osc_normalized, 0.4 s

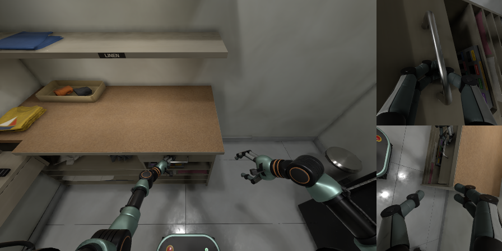R 412 -233 891, 43 44 -79, 80 21 56, 59, tips 0 -39 145, 12 37 146, -12 38 146. L 575 100 650, 75 -46 -48, -41 25 -88, 0, tips 0 3 143, 12 -3 143, -12 0 143. Base. Head 0 48. Camera 133 -1 1465, 67 0 -74, 0 -100 0

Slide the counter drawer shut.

[0.000, 0.000, 0.000, 0.000, 0.000, 0.000, 0.05, 0.000, 0.000, 0.000, 0.000, 0.000, 0.000, 0.000, 0.000, 0.000, 0.022, 0.000, -0.003, 0.000, 0.000, 0.000, 0.99, 0.000, 0.000, 0.000, 0.000, 0.000, 0.000, 0.000, 0.009, -0.001, 0.000, 0.000, 0.000, 0.000, 0.000]
